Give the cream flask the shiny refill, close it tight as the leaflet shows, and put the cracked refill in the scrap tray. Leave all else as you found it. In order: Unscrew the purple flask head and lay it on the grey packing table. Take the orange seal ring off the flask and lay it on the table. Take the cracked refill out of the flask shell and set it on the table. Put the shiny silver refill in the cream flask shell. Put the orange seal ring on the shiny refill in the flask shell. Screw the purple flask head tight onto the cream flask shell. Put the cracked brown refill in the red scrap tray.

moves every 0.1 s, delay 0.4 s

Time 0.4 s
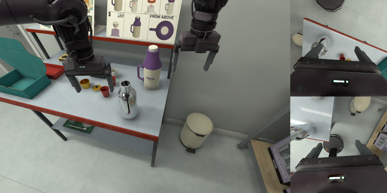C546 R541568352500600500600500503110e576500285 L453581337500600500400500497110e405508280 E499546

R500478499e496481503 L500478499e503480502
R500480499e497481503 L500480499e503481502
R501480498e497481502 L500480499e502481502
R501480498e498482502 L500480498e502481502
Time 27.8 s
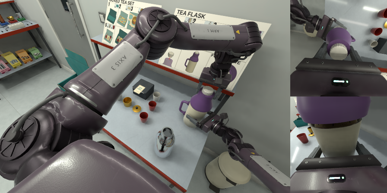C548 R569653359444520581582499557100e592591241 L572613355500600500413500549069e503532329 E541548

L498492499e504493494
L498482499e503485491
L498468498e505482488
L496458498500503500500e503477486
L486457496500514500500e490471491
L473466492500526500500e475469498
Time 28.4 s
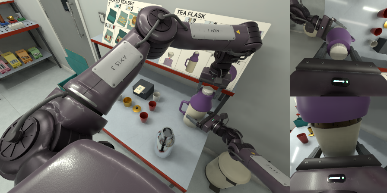C548 R569653359444520581582499557100e592591241 L572612355500600500413500549069e503530328 E541548

L458486490500530500500e459475509
L448506488500529500500e449485517
L446519486499529500500
L448526486499530501500
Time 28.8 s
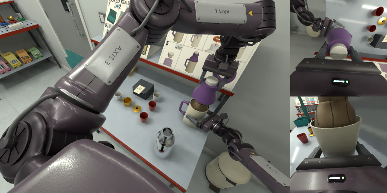C548 R569653359444520581582499557100e591591241 L570596355500600501418500557069e499518325 E541548

L457536488500532501500e467513516
L468546490500533501500e478525519
L481553493500532500500e492534520
L492557497500530500500e503538518
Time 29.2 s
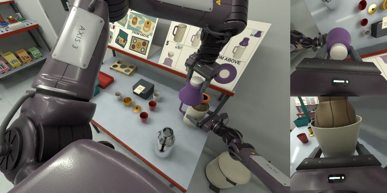C548 R569653359444520581582499557100e592591241 L550596350501600501452500588069e477510331 E541548

L498558498500529500500e510540515
L499558499501528500500e511540512
L500555499501526500500e513535508
L500551499500524500500e515534505
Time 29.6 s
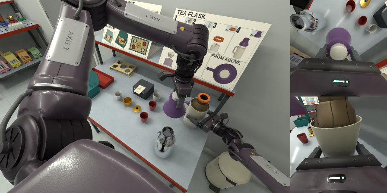C548 R570653359444520581582499557100e592591241 L535616346501600500500500600069e465520339 E541548

L500542499500517499500e511528503
L500531499501509499500
L500518499501504500500
L500508499500501500500
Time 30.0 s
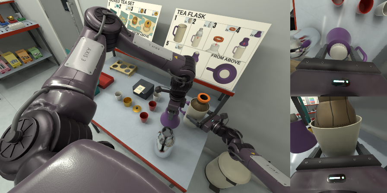C548 R569653359444520581582499557100e592591241 L534643346500600500542500591069e469536344 E541548

L500503499
hold
hold
L499501499500500500515
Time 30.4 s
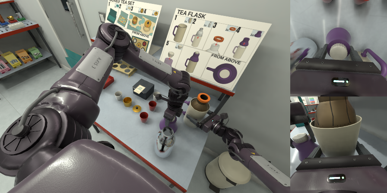C548 R569652359444520581582499557100e592591241 L534657346500600500558499582069e473545345 E541548

hold
hold
hold
L500499499
hold
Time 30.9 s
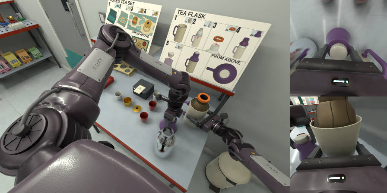C548 R570653359444520581582499557100e592591241 L535658346500600500558500582069e473546345 E541548

L500496499
L500491499
L499481499
L499469499
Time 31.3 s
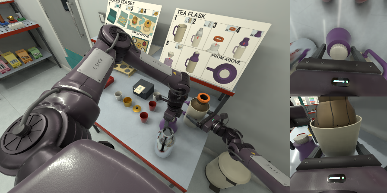C548 R569652359444520581582499557100e592591241 L534658346500600500558500582084e473546345 E541548

L500459499500506500500
L500452499500518500500e492473496
L501447499501527500500e494467493
L504444500501533500500e498466490
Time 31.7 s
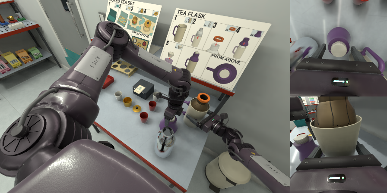C548 R569652359444520581582499557100e592591241 L534652346500600500558500582084e471544345 E541548

L513447503500537501500
L527454506500540501500
L540466509500541501500
L550481511500539500500
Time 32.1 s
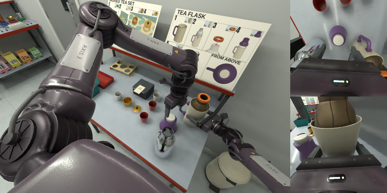C548 R570653359444520581582499557100e592591241 L535631346501600501580499560084e467532343 E541548

L555492513500535500500
L554497514500533500500
L545504511501528500500
L527517506501520499500e535524489
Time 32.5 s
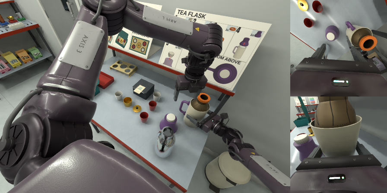C548 R570652359444520581582499557100e592591241 L549612350500600500600500503084e475520337 E541548

L511523502500513499500e517526500
L501518501
L498509500
hold
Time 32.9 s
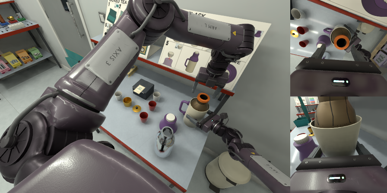C548 R569652359444520581582499557100e592590241 L570613355500600500591500458084e499522327 E541548

hold
L499500499
hold
L498500499501500500469
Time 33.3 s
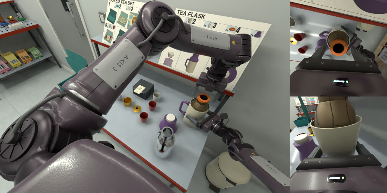C548 R569653359444520581582499557100e592591241 L572620356500600500587499451084e503529328 E541548

hold
L499499499500500500500
hold
hold
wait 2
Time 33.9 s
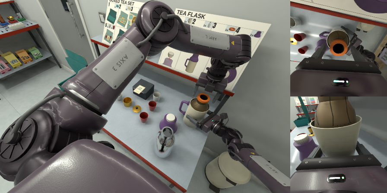C548 R569653359444520581582499557100e592591241 L572620356501600501587500451084e503529328 E541548

L499500499500500500495
L499497499
L498491499
L498487499
L499485499
L499488499
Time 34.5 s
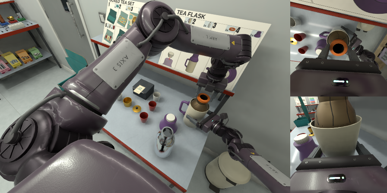C548 R569653359444520581582499557100e592591241 L572620356500600500587500451057e503529328 E541548

hold
hold
hold
L497491496500506500500
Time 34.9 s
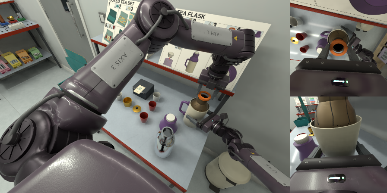C548 R569653359444520581582499557100e592591241 L572615356501600500587500451057e502527327 E541548

L495485490500512500500
L488496473500519500500
L481513457500525500500
L478522449500527500500
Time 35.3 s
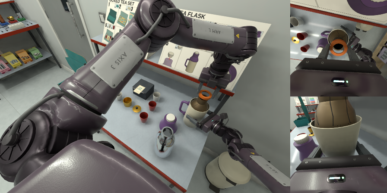C548 R569653359444520581582499557100e592591241 L572614356500600500587500451057e502526327 E541548

L478525447499527500500
L480528447499528500500
L481532450500528500500e503504500
L484541458500529500500e511509498
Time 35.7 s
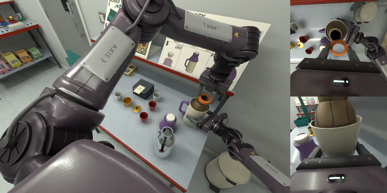C548 R569653359444520580582499557100e592591241 L567613345501600501570500429057e495521329 E541548

L487549468500531500500
L492556480500530500500e519533503
L496560490500528500500e519543504
L498560496500526500500e513549506
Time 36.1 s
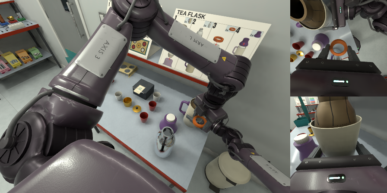C548 R569653359444520580582499557100e592591241 L559626322501600501534500406057e492521331 E541548

L499556499500524500500e509552505
L499545500500517499500e504545503
L499534500500510499500e502533500
L499521501e504519498
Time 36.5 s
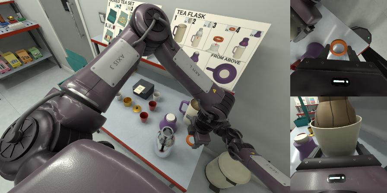C548 R569652359444520581582499557100e592591241 L555651312500600500488500401057e500533331 E541548

L499510500e504509498
Le502503499
hold
hold
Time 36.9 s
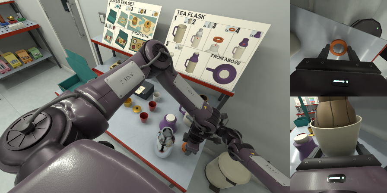C548 R569653359444520581582499557100e592591241 L555672312500600500462500408057e503553333 E541548

L499500500500500500521
hold
hold
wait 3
L500498499
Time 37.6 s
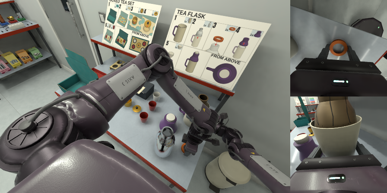C548 R569653359444520581582499557100e592591241 L555674312500600500461500408057e503554332 E541548

L500492499
L499483500501499499500
L499468503502493497500
L499455507503486495500
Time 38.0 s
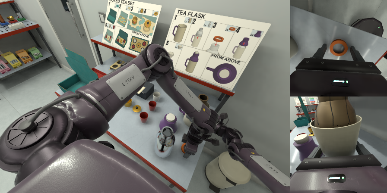C548 R569652359444520581582499557100e592591241 L555674312500600500461500408078e503554332 E541548

L497449518504481492500
L494449529504478490500
L493453539503478489500
L495458546502478489500
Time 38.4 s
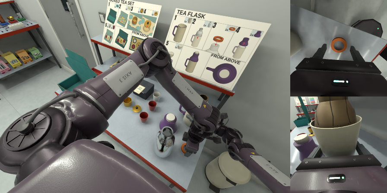C548 R569652359444520581582499557100e592591241 L555666313503600502466502406078e500549334 E541548

L503459547502478489500
L513458544502478489500
L525458539501478488500
L534460534500479487500e503492497
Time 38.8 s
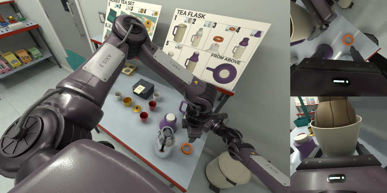C548 R569653359444520581582499557100e592591241 L553644325516598510498511401078e483538341 E541548

L538464531500479487500e511494496
L536472526500481487500e515499497
L522498515500487491500
L507523505500494496500
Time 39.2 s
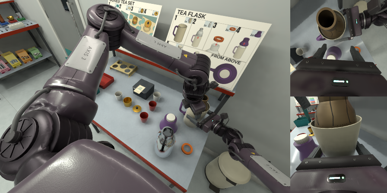C548 R570652359444520581582499557100e592591241 L559626345528594519533509406078e472533343 E541548

L500525500
L499514499
L499506498
hold
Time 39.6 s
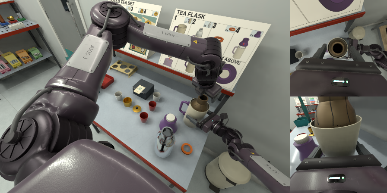C548 R569653359444520581582499557100e592591241 L573616356538588528558501419078e476532342 E541548

L499499499
hold
hold
hold
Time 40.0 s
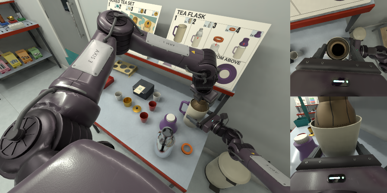C548 R569653359444520581582499557100e592591241 L573624356538588528559500420078e477536342 E541548

L500499499500500500464
hold
hold
L499500499
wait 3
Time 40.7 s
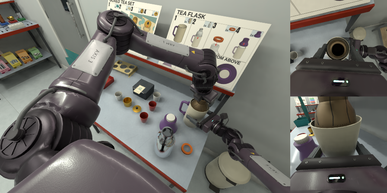C548 R569653359444520581582499557100e592591241 L573624356538588528559500419069e477536343 E541548

L500500499500500500494
L500495499
L500488499
L500474499
L499459499
L499449499
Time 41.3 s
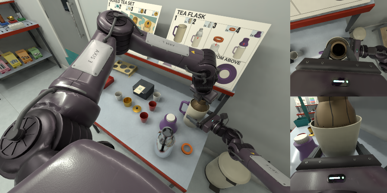C548 R569653359444520581582499557100e592591241 L573624356538588528559500419047e477536343 E541548

L499445499e496476492
L500446499e497476491
L500448499e499479491
L500456499e500483492
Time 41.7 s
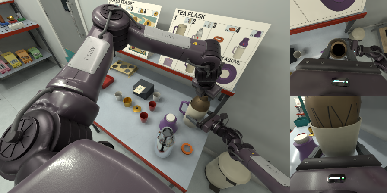C548 R569653359444520580582499557100e592591241 L573613356538588528559500419047e475532342 E541548

L499470499e501489494
L499483500
L500493500
L500498499
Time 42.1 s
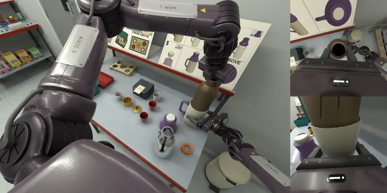C548 R569653359444520580582499557100e592591241 L573590356538588528559500419047e473521338 E541548

hold
hold
L498490499500495500500
L493481498500489500500
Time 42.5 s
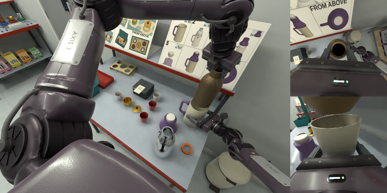C548 R569652359444520580582499557100e592591241 L573581356538588528559500419047e472517336 E541548

L477479494500480499500e497479489
L460486490500472499500e488470483
L447502487500471500500e482471482
L442517485500473501500e481474482
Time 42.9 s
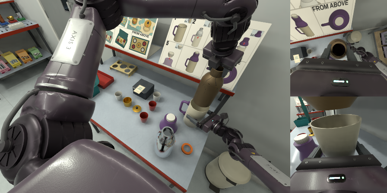C548 R569652359444520580582499557100e592590241 L573578356536588530564500423047e473517336 E541548

L440524484500474501500e482483487
L441524484500475500500e485489490
L441524484499475500500e487493492
L442524483499474501500e490496496
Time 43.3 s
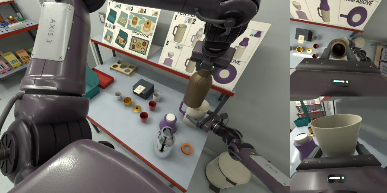C548 R569653359444520580582499557100e592591241 L554577352523588542589499453047e467506330 E541548

L442527482500473501500e495496495
L445531483500473501500e500499499
L453539485499472501500e512508509
L462547488499471500500e525516515
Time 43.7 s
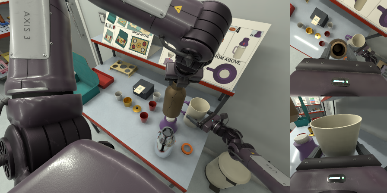C548 R570653359444520580582499557100e592591241 L528588345506588547600499491047e458500325 E541548

L475551491500473500500
L487549494500477501500
L495539496499486501500
L499528497499495500500
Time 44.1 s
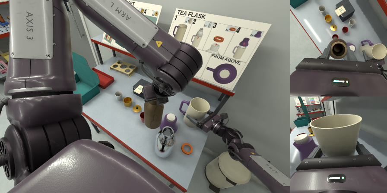C548 R570653359444520581582499557100e592591241 L506604339485588545594499533047e458500326 E541548

L499516498500499499500
L499508499
hold
hold
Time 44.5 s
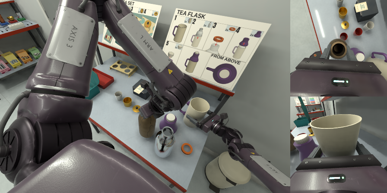C548 R569653359444520581582500557100e592591241 L500624337473588538581500558047e471511333 E541548

hold
L500502499500500500531
hold
hold
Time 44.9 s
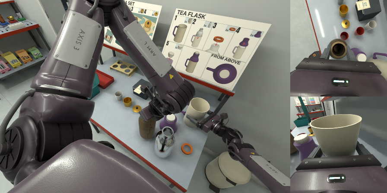C548 R570653359444520581582499557100e592591241 L500627337473588539581500558047e474514334 E541548

hold
hold
hold
L499497499
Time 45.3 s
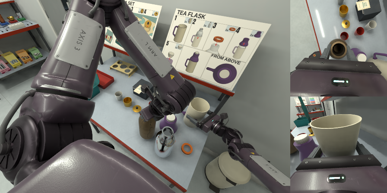C548 R570653359444520581582499557100e592591242 L501627337472588539581500558055e475514334 E541548

L499491499
L500483498500501499500
L502468496500504500500e484480490
L507458492500509500500e484474483
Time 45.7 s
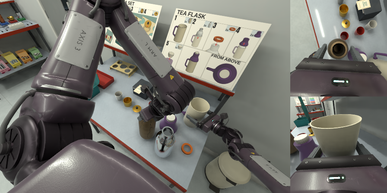C548 R570653359444520581582499557100e592591241 L500628337473588539581500558078e475514334 E541548

L522469476500514500500e509472475
L535488460500518500500e537479472
L542501453500518501500e550491475
L539507455500516501500e550501479
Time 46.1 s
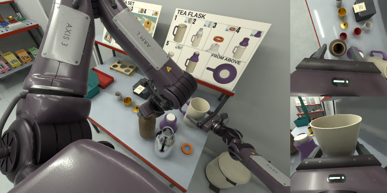C548 R570653359444520580582499557100e592591241 L501617336475588540584499554078e470509332 E541548

L526513469500512500500e537507487
L511516485499508499500e522509495
L503511496e510506500
Le503503502
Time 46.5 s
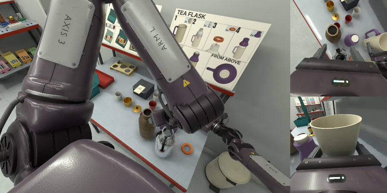C548 R569653359444520581582500557100e592591242 L516612319486588545595500531078e481500321 E541548

L499500499500500500500
hold
hold
L500504500
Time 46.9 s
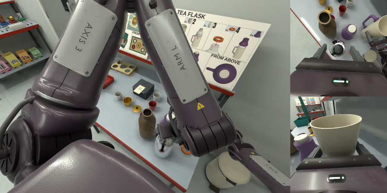C548 R569653359444520580582499557100e592591241 L522617313490588546598500521078e492502316 E541548

L500509499
L500516498
L500520498
L500517499
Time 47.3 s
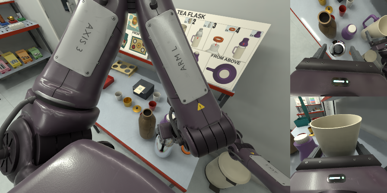C548 R569653359444520580582499557100e592591242 L522618313490588546598500521078e493503317 E541548

L499512499
L499506499
hold
hold
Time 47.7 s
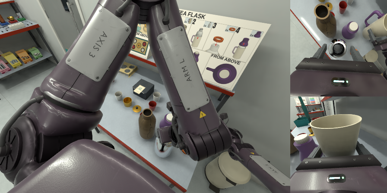C548 R569653359444520580582500557100e592591242 L522625313490588546598500521078e498507317 E541548

L499499499500500500464
hold
hold
hold
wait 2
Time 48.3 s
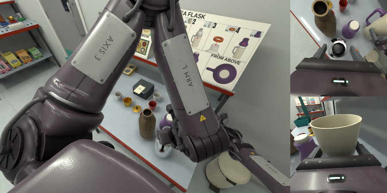C548 R569653359444520580582499557100e592591242 L522627313490588546598500521078e500509317 E541548

hold
hold
L499499500500500500493
L499494500500500500504
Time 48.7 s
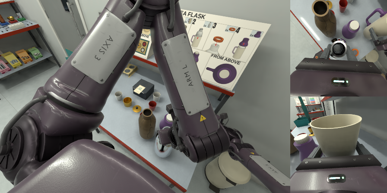C548 R569653359444520580582499557100e592591242 L522627313490588546598500521047e500509317 E541548

L499487499
L499479499
L499474499
L500477499e484486496
L499484500
L500491500
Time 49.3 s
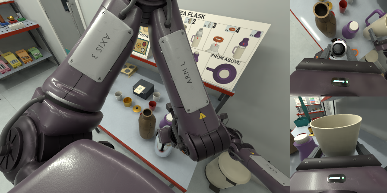C548 R569653359444520580582500557100e592591242 L522625313490588546598500521047e498508318 E541548

L500496499
L499499499
hold
hold
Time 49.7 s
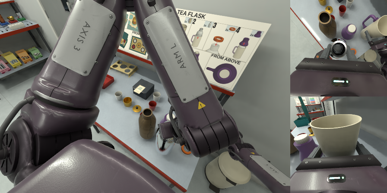C548 R569652359444520580582499557100e592591242 L522615313490588546598500521047e491501316 E541548

hold
L500490499500503500500
L502478501500508500500
L508464506500514499500
L515455513501519499500e457480497
